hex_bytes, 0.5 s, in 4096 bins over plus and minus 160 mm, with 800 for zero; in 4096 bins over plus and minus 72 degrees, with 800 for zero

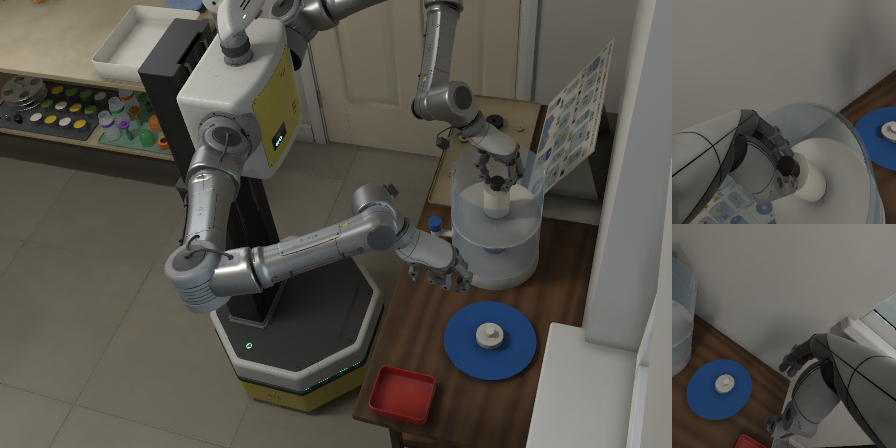R 33 1282 907, 0 100 0, 95 0 -31, 67, tips 12 9 134, 26 92 136, 7 93 136, -11 43 71. L 188 1347 1210, 0 100 0, -93 0 36, 24, tips 15 -29 134, 27 -68 135, 7 -70 135, -11 -47 60. Base. Camera 2382, -10 76 64, 99 13 0

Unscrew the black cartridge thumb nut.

7FC8038038008008005938008008008008008008008008008008008007F27F380080480215CEA08008008008008008008067F3802800800800800800800
